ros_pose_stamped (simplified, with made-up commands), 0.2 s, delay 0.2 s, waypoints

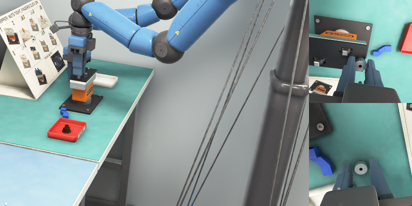R 635 -151 887, 0 0 -100, 99 -14 0, 32. L 560 54 1002, 0 0 -100, 5 100 0, 20. Base. Camera 120 1462 1541, 11 -91 -39, -98 -17 12
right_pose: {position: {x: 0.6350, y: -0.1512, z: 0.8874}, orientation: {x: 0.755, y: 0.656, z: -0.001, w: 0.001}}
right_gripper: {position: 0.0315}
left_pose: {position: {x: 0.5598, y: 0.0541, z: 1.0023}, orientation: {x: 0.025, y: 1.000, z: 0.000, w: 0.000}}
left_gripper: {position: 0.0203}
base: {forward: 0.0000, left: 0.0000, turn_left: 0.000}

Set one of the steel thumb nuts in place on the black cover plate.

right_pose: {position: {x: 0.6354, y: -0.1513, z: 0.8873}, orientation: {x: 0.755, y: 0.656, z: -0.001, w: 0.001}}
left_pose: {position: {x: 0.5596, y: 0.0535, z: 1.0016}, orientation: {x: 0.048, y: 0.999, z: 0.000, w: 0.000}}
left_gripper: {position: 0.0273}
base: {forward: -0.0002, left: 0.0003, turn_left: 0.000}
